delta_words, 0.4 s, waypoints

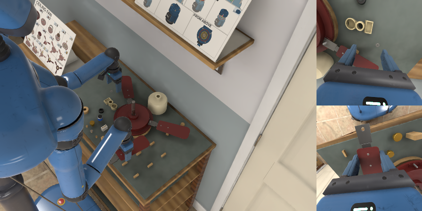R -75 1394 833, 0 100 0, -60 0 80, 59. L -155 1387 1248, 0 100 0, -66 0 75, 72. Base. Camera 2284, 5 78 63, 100 -6 0

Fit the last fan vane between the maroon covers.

R left 16 up 10 away 22 ccw 35 close 10 L right 0 B500500500
